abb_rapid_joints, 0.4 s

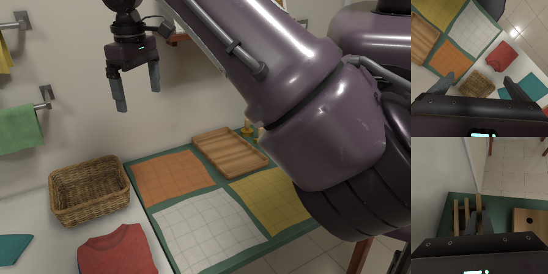R joints -1 78 -23 65 -61 -38 0, 282 -758 63, -20 -57 -79, -92 40 -5, 11. L joints 131 0 -117 73 -78 47 159, 512 -17 406, 0 0 -100, 0 100 0, 110. Torso joints 801. Base. Camera 102 451 648, 40 -76 -51, -89 -45 -4
T_ROB_R: MoveAbsJ [-0.8,78.2,-22.6,64.6,-60.8,-38.4,-0.1], vmax, fine, tool0;
T_ROB_R: g_MoveTo 10.5;
T_ROB_L: MoveAbsJ [131.5,-0.4,-117.2,73.3,-77.7,47.1,158.6], vmax, fine, tool0;
T_ROB_L: g_MoveTo 110.0;
Set_torso [801.0];
Set_base [0.0,0.0,0.0];

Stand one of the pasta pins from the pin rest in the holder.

T_ROB_R: MoveAbsJ [-16.8,94.2,-23.4,76.3,-53.1,-16.3,27.3], vmax, fine, tool0;
T_ROB_R: g_MoveTo 0.5;
T_ROB_L: MoveAbsJ [131.4,-0.4,-117.3,73.2,-77.7,47.1,158.6], vmax, fine, tool0;
Set_base [0.0,-0.2,0.0];
